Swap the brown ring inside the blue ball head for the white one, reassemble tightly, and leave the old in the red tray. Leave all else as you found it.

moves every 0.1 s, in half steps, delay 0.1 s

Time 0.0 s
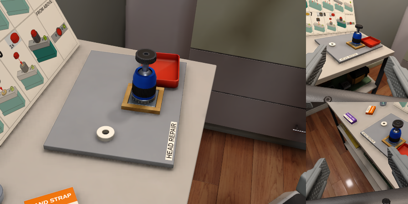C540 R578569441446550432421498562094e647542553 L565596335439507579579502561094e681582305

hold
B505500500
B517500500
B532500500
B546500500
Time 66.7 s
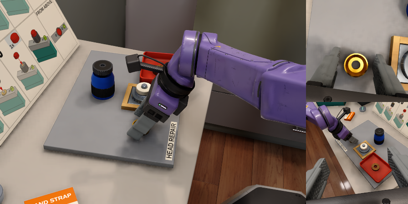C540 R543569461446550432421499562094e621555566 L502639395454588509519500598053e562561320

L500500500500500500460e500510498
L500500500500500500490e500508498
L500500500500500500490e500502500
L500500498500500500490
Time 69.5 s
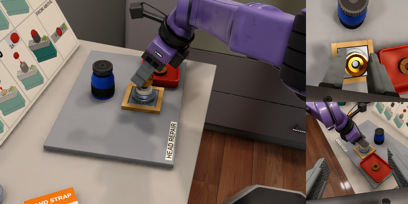C540 R543569461446550432421499562094e621555566 L503627421457588519540500592034e552553334

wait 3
L502504500
L502508500
L502512500
L500514500
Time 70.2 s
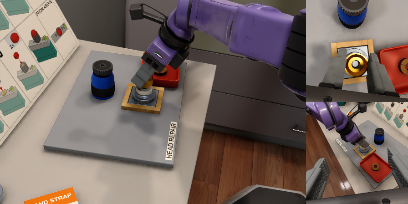C540 R543569461446550432421499562094e621555566 L503627421457588519540500592034e552554334

L500514500
L500510500
L500506500
hold
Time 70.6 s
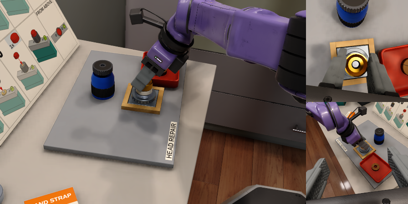C540 R543569461446550432421499562094e621555566 L503630421457588519540500592034e551554335

hold
L500500498500500500519
hold
L500500500
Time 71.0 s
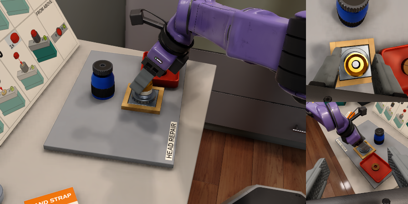C540 R543569461446550432421499562094e621555566 L503630421457588519540500592053e551554335

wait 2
L500498500
L500494500
L500488500
L500482500500498500500
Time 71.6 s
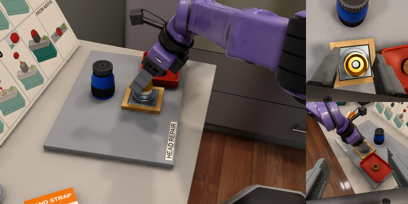C540 R543569461446550432421499562094e621555566 L503630421457588519540500592053e552554335

L498478500504490496500
L494478502509478491503
L486478503517454483500e495490512
L478482503524430473506e491488521
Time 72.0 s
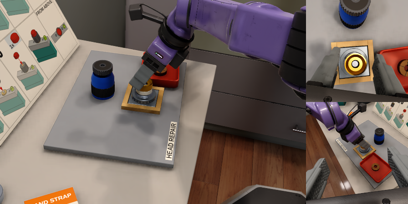C540 R543569461446550432421499562094e621555566 L503627421458589519535497593053e552553335

L472486504532404466500e486486531
L468488506535388462503e483480541
L465488508535378462500e483476547
L466488506530374464503e485474551
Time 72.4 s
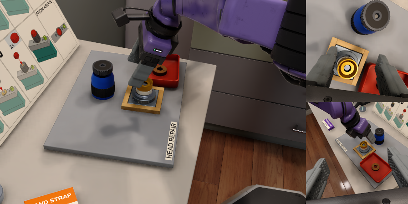C540 R543569461446550432421499562094e621555566 L498624421466593515484479597062e550550339

L466486506526370466500e484474557
L466486506522368465503e486474561
L465486508518368467500e486476565
L465488508516368469503e487478569
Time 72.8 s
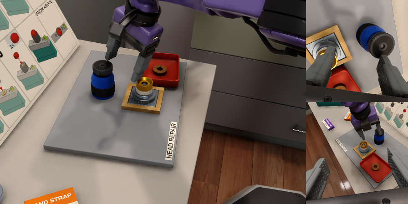C540 R543569461446550432421498562094e621555566 L492622422478597509419477553068e547546349

L466486506510366473500e489480571
L466486506506368474500e489486575
L468488506501376478500e491490574
L472490506499392482503e492496568
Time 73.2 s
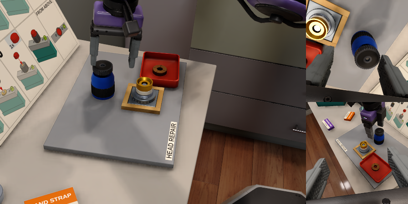C540 R543569461446550432421498562094e621555566 L487620423491600504403492477071e545542361

L480492505499418488500e495500552
L486494503499444492500e496504534
L492496499498470496500
hold
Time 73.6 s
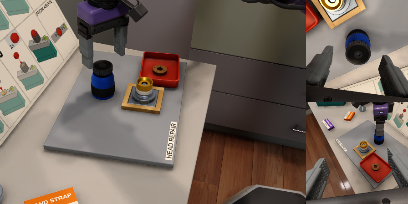C540 R543570461446550432421499562094e621555566 L482618424499600500428499430074e544542371

L500500500500496500500
hold
hold
hold
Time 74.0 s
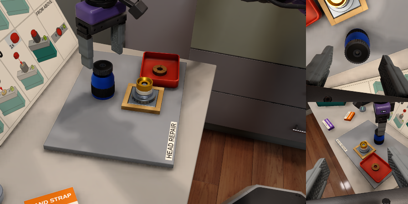C540 R543569461446550432421499562094e621555566 L482618425500600500433500426074e544542372

L500506500
L500514498500500500497
L500530498
L498542500
L498556500
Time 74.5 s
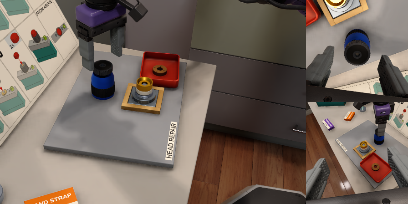C540 R543569461446550432421499562094e621555566 L482620424500600500433500426071e544543372

L498562500
L500560500
L500554500
L500540498
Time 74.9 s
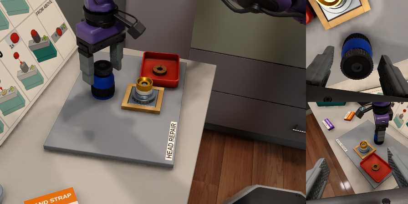C540 R543569461446550432421499562094e621555566 L482630424500600500433500426071e542547373

L500528500
hold
hold
hold
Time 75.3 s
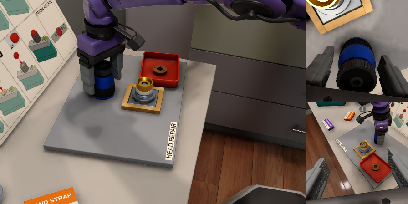C540 R543569461446550432421499562094e621555566 L482636424500600500433500426071e541550374

L502500500500502500460
L502500498500502500460
L500500498500500500460
L500500500500500500490
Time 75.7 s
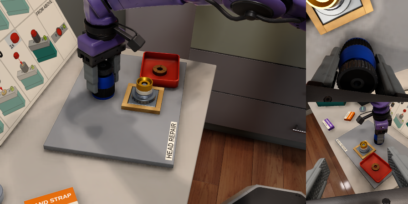C540 R543569461446550432421499562094e621555566 L482636424500600500432500426051e541550373

L500500500500500500490
L500500500500500500490
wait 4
L500494500
L500486500
L500472500
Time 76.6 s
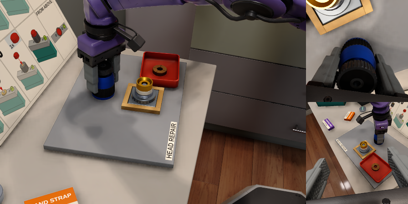C540 R543569461446550432421499562094e621555566 L482636424500600500432500426051e541550373

L500458500e505486492
L500444500
R502500500 L502438500
L500438500
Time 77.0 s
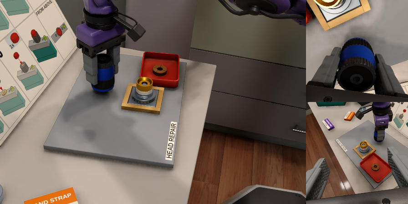C540 R543569461446550432421499562094e621555566 L482629424500600500432500426051e542547373

L500442500
L500456500
L500470500
L502484500
